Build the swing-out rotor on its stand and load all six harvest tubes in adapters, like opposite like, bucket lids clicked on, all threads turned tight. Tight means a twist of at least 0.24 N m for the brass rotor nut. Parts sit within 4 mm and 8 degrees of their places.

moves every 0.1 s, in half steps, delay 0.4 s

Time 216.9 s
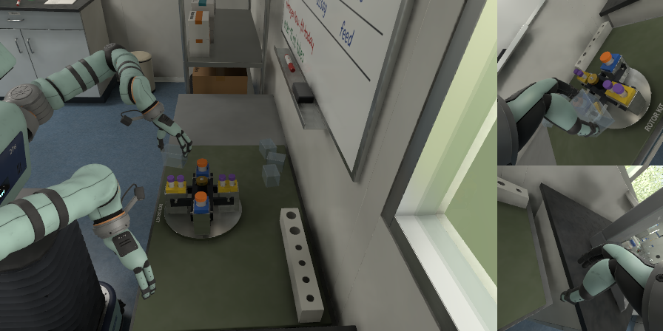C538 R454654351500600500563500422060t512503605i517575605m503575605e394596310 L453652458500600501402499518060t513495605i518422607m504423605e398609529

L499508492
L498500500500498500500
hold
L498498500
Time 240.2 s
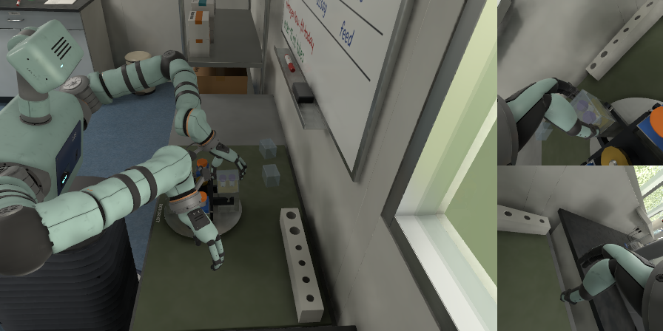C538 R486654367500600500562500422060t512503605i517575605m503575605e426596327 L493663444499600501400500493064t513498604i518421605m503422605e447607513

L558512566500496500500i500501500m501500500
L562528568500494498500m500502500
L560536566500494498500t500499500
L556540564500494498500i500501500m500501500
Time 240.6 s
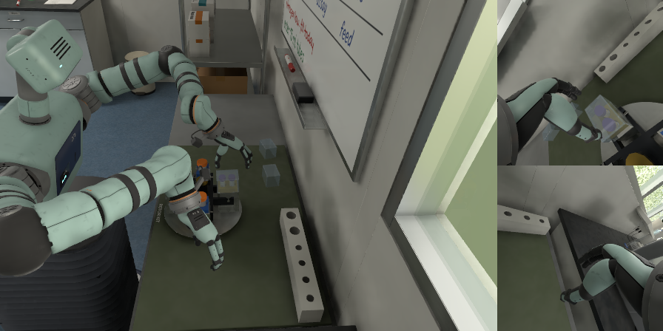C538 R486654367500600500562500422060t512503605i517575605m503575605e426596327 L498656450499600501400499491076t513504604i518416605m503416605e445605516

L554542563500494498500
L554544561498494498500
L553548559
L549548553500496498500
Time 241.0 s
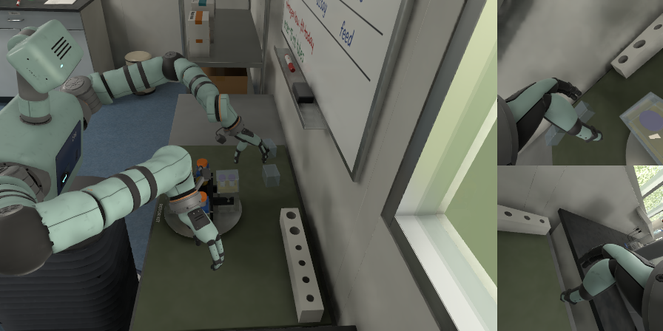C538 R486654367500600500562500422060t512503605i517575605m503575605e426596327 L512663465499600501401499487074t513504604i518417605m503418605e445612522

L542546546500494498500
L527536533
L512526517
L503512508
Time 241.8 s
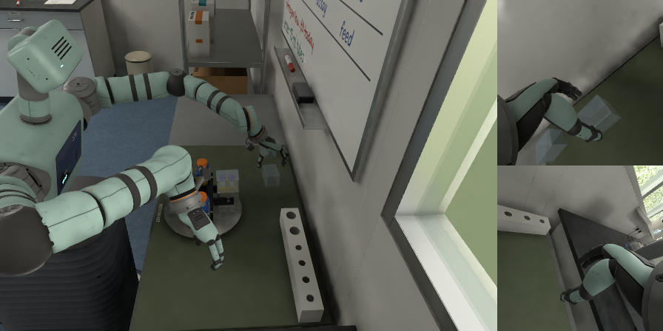C538 R486654367500600500562500422060t512503605i517575605m503575605e426596327 L530682484500600500402500482073t513503604i518418605m503418605e447627524

hold
hold
hold
L496516500t500493500i500506500m500505500e503506492
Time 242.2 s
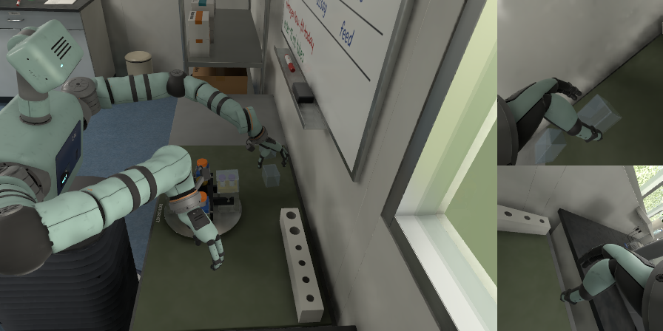C538 R486654367500600500562500422060t512503605i517575605m503575605e426596327 L530682484500600500402500481073t513503604i518418605m503418605e447627524

L494536497
L496532498t500493500i500506500m500505500
L498520500t500493500i500506500m500505500
L496510500t500493500i500506500m500505500
L496502502t500494500i500506500m500505500
Lt500495500i500505500m500505500
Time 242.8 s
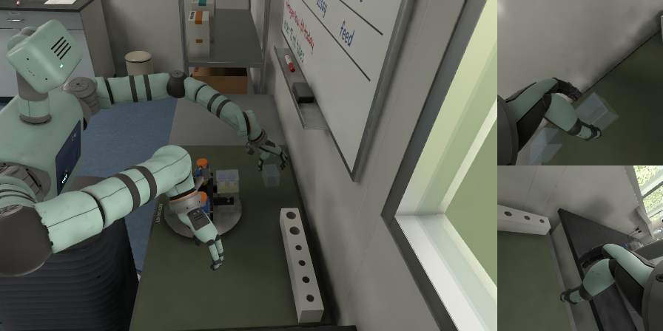C538 R486654367500600500562500422060t512503605i517575605m503575605e426596327 L530686484500600500402500481064t513499604i518423605m504421605e447629523

Lt500495500i500505500m500505500
Li500505500m500505500
Lt500501500i500499500m500505500
Lt499500500i500501500m499500500
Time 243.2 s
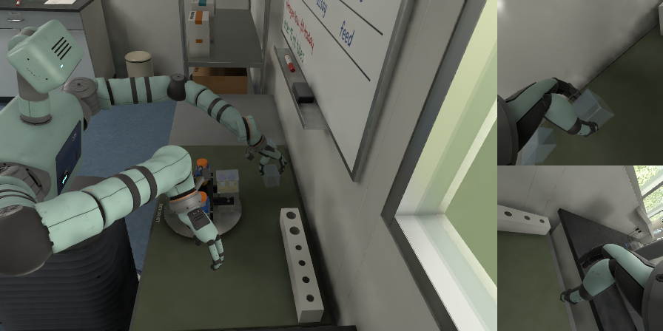C538 R486654367500600500562500422060t512503605i517575605m503575605e426596327 L530690484500600500402500481050t513491604i518430605m504427605e447630523

Lt500489499i500507499m500502499
Lt501478496i499514498m500505499
Lt502471493i499518497m501509498
hold
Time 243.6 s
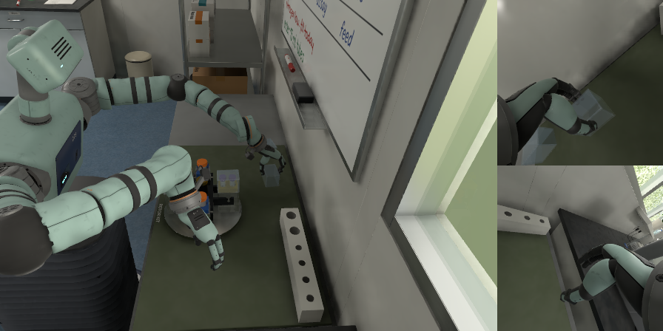C538 R486654367500600500562500422060t512503605i517575605m503575605e426596327 L530690484500600500402500481045t513490604i518432605m504432605e447631523

Li500519496m500510498
Lt503473493
hold
hold
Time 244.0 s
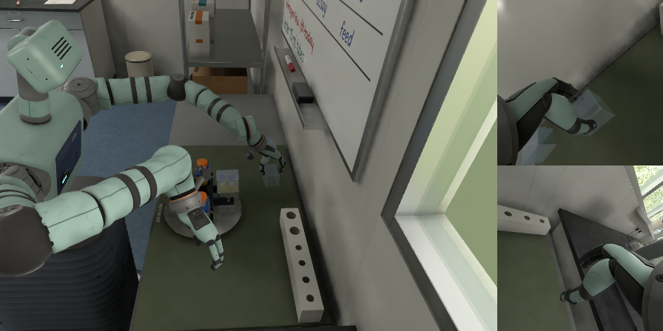C538 R486654367500600500562500422060t512503605i517575605m503575605e426596327 L530690484500600500402500481042t512487604i517433605m504433605e447631523

L488476497
L476454494500502498500
L455440486
L436434478500504500500
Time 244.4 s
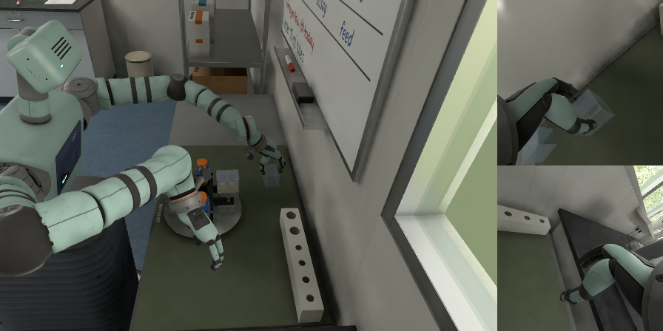C538 R486654367500600500562500422060t512503605i517575605m503575605e426596327 L530690484500600500402500481041t513487604i518434605m503433605e447630523

L424434475500504502500
L420434474500504502500
L418434472500506502500e482448516
L418436470
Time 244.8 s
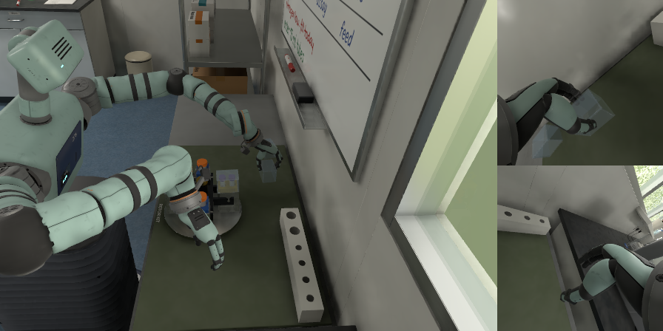C538 R486654367500600500562500422060t512503605i517575605m503575605e426596327 L525682482501600500402501482041t513487604i518434605m503433605e445625527

L418440472500504502500
L416440472500504502500
L414442472500504502500
L415446470500504502500
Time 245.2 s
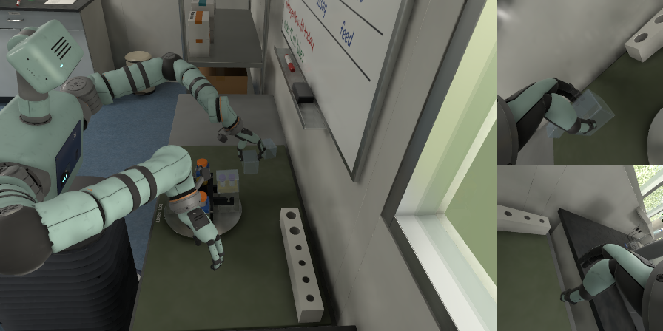C538 R486654367500600500562500422060t512503605i517575605m503575605e426596327 L509668476501600500401501485041t513487604i518434605m503433605e441615533

L415454470502504502500
L420466472502504502500
L444488481500504502500
L467504489
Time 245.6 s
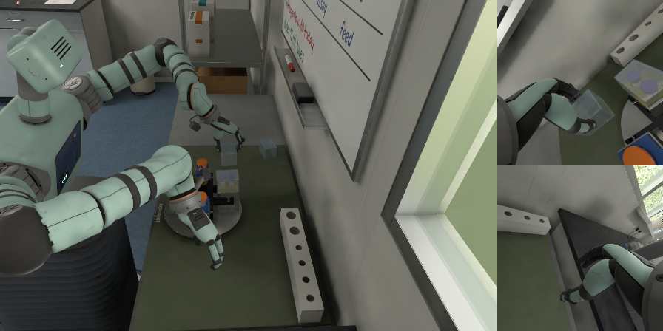C538 R486654367500600500562500422060t512503605i517575605m503575605e426596327 L491656470501600500401501488041t513487604i518434605m503433605e436604535

L482506494
L492502499
hold
hold
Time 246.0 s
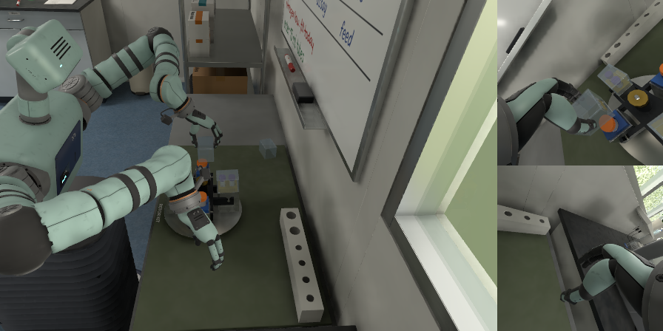C538 R486654367500600500562500422060t512503605i517575605m503575605e426596327 L475649464501600500400501491041t513487604i518434605m503433605e433596534

hold
L496506502500500502500
L496516502498500504500
L496526500
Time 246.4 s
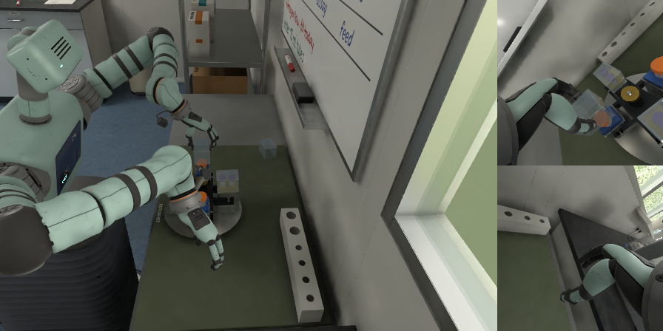C538 R486654367500600500562500422060t512503605i517575605m503575605e426596327 L473651463500600500400500491041t513487604i518434605m503433605e434596534

L498530502
L498526502
L498518500
L496510500
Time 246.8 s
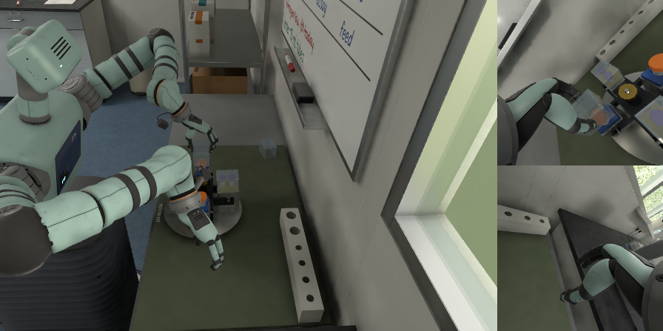C538 R486654367500600500562500422060t512503605i517575605m503575605e426596327 L473653463499600499400499491041t513487604i518434605m503433605e434597534

L496504502
L498500502
hold
hold
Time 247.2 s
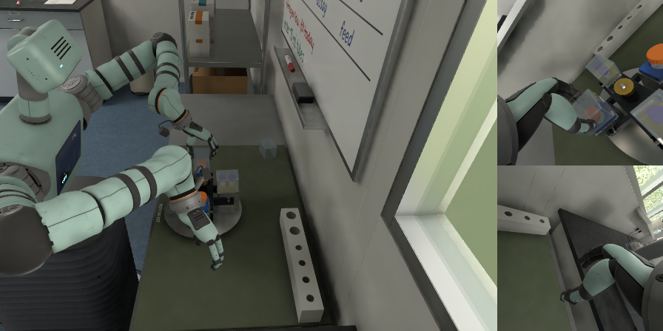C538 R486654367500600500562500422060t512503605i517575605m503575605e426596327 L473659463499600499400499492041t513487604i518434605m503433605e436600534

L500498500500500498500
L500500500500498496500
L498504502
L498506502500500500500
L498510500
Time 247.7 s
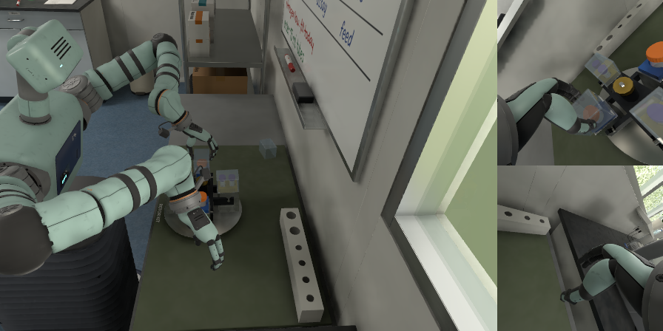C538 R486654367500600500562500422060t512503605i517575605m503575605e426596327 L473660463499600499400498492041t513487604i518434605m503433605e436601534

L498512500
L498512500
L498512498
L498512500
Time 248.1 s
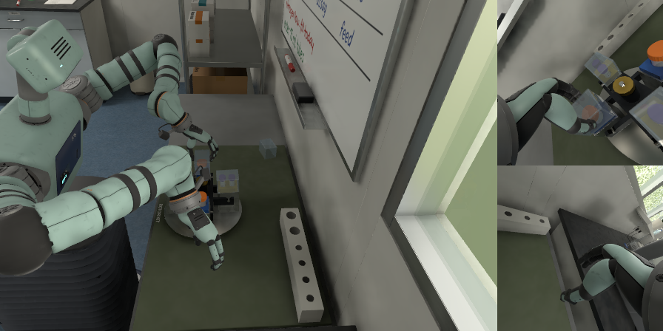C538 R486654367500600500562500422060t512503605i517575605m503575605e426596327 L473661463500600499400500491041t513487604i518434605m503433605e436602534

L498518502
L498524502
L498528502
L498528504
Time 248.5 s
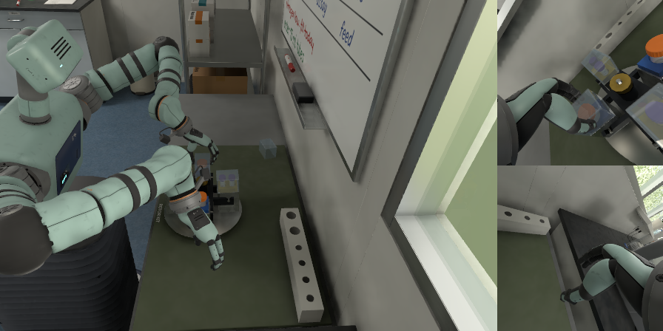C538 R486654367500600500562500422060t512503605i517575605m503575605e426596327 L473664463500600499400500491041t513487604i518434605m503433605e437603533

hold
L498510504
L498500504
L498492504
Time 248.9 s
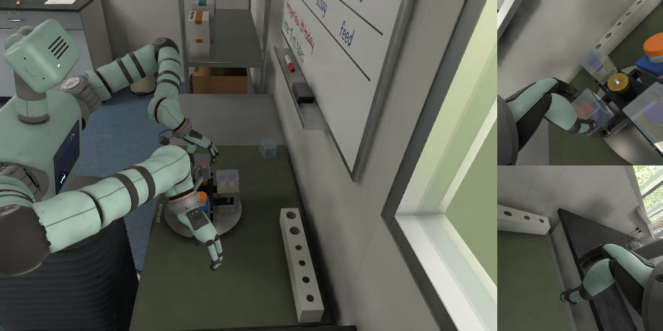C538 R485654367500600500562500422060t512503605i517575605m503575605e426596327 L473666462501600499400501491041t513487604i518434605m503433605e438605533

L498484504
L498480504
L496478504
hold
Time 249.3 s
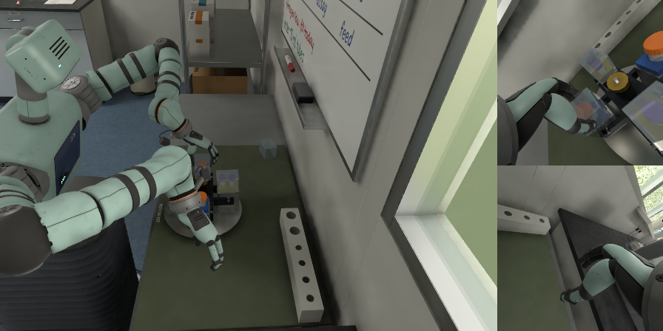C538 R486654367500600500562500422060t512503605i517575605m503575605e426597327 L473666462500600499400500491041t513488604i518434605m503433605e438605533

hold
hold
L498492500
hold
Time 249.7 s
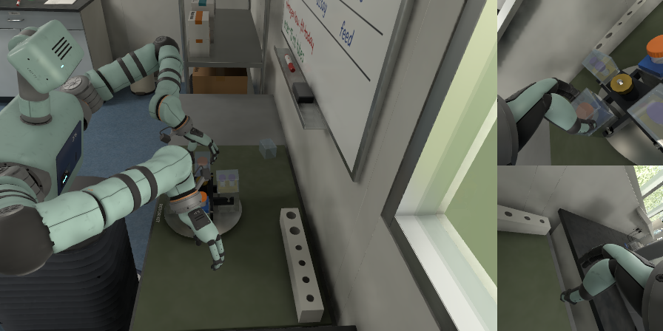C538 R486654367500600500562500422060t512503605i517575605m503575605e426597327 L473663463500600499400500491041t513488604i518434605m503433605e437603533

hold
L498496502
hold
hold
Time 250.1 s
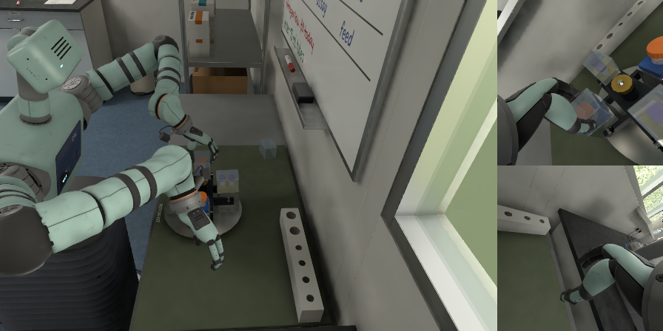C538 R486654367500600500562500422060t512503605i517575605m503575605e426596327 L473663463500600499400500491041t513488604i518434605m503433605e437602533

hold
hold
L496496500
L496504500
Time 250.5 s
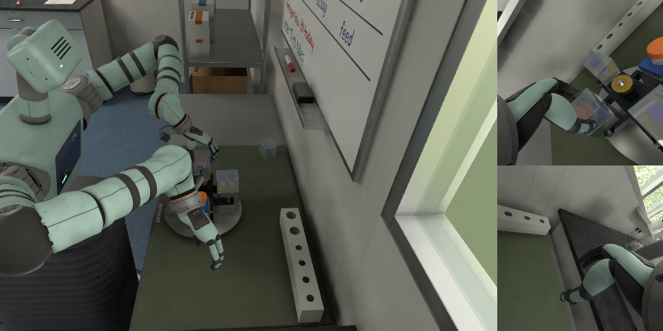C538 R486654367500600500562500422060t512503605i517575605m503575605e426596327 L473662463500600499400500491041t513488604i518434605m503433605e437602533

L498510502
L498508502
L498504502
hold
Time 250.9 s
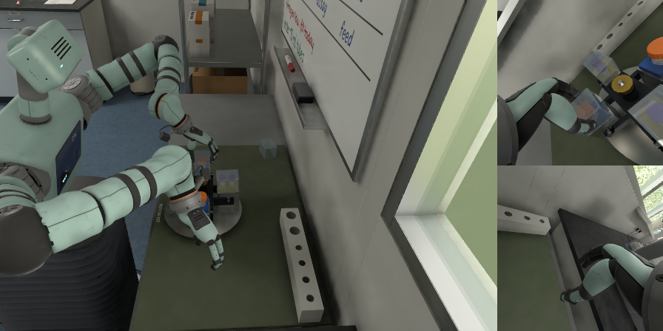C538 R486654367500600500562500422060t512503605i517575605m503575605e426596327 L473663463500600499400500491041t513488604i518434605m503433605e437603533

hold
hold
L498496500t501485498i499509499m500505499
Lt501500500i500501500m500501500
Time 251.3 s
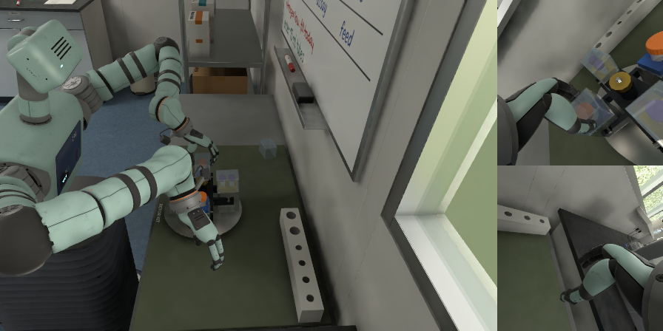C538 R486654367500600500562500422060t512503605i517575605m503575605e426596327 L473665463500600499400500491041t513488604i518434605m503433605e437604533

Lt500501500i500499500m500499500
L496492502t500501500i500498500m500498500
L496476502t500501500i500498500m500497500
L500462504t500502500i500498500m500497500
L518458522500498500500t500508500i500492500m500492500
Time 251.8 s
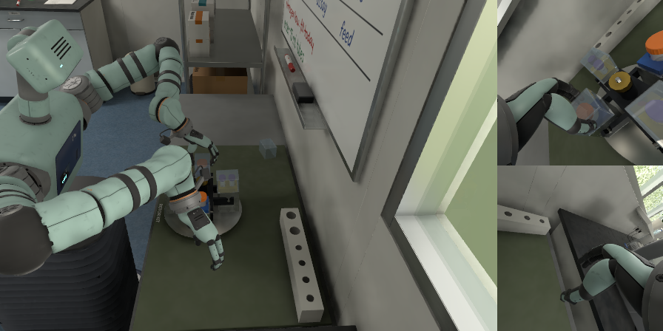C538 R486654367500600500562500422060t512503605i517575605m503575605e426596327 L473665463500600499400500491043t513489604i518434605m503433605e438604533

L538462544500494500500t500508500i500492500
L554480561500492500500
L563500572500492500500t500502500
L565512577500492498500
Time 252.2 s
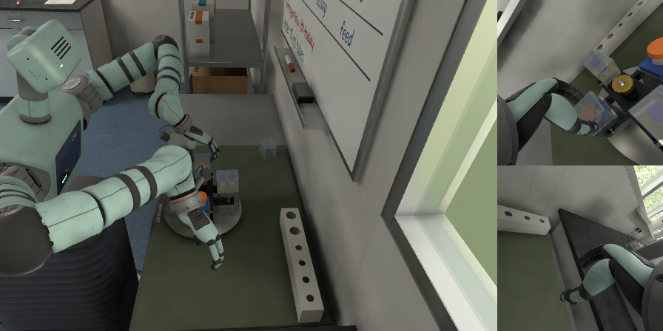C538 R486654367500600500562500422060t512503605i517575605m503575605e426596327 L473661463500600499400500491048t513491604i518431605m503430605e436602534

L565518577500492498500
L563522574502492498500
L563524572502492498500
L563526572500490498500
